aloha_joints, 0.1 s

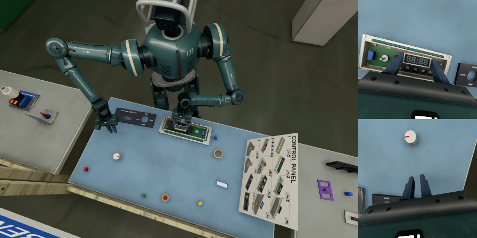R joints 39 113 -77 133 -120 37 49, 277 -449 925, 34 -5 -94, -16 -99 0, 16. L joints 52 14 -81 119 -145 96 64, 347 -46 920, 35 -19 -92, -47 -88 0, 69. Torso joints 450. Base. Camera 698 -118 1873, -39 7 -92, 23 97 -2
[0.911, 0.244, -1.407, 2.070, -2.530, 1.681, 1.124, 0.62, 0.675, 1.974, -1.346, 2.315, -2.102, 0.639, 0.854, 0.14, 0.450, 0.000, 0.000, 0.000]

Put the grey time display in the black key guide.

[0.919, 0.205, -1.466, 2.057, -2.536, 1.668, 1.171, 0.56, 0.675, 1.974, -1.347, 2.316, -2.104, 0.639, 0.856, 0.14, 0.451, 0.000, 0.000, 0.000]
